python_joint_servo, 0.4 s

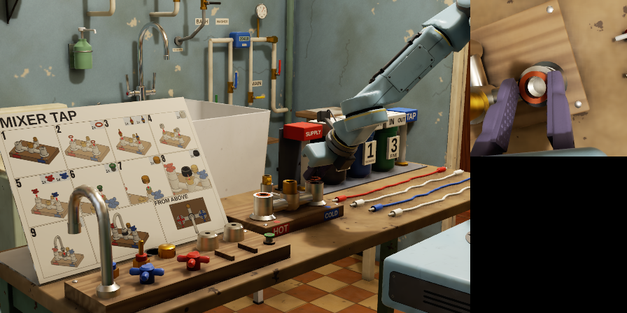R joints 58 57 63 134 -150 59 -87, 537 -91 71, 63 -10 -77, -16 -99 0, 28. Torso joints 536. Base. Camera -324 1041 399, 69 -69 -20, -71 -71 0
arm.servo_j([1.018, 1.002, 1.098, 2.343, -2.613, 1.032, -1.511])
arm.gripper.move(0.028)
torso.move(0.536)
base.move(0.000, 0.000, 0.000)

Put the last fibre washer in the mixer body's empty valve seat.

arm.servo_j([1.011, 1.013, 1.088, 2.342, -2.630, 1.040, -1.505])
arm.gripper.move(0.027)
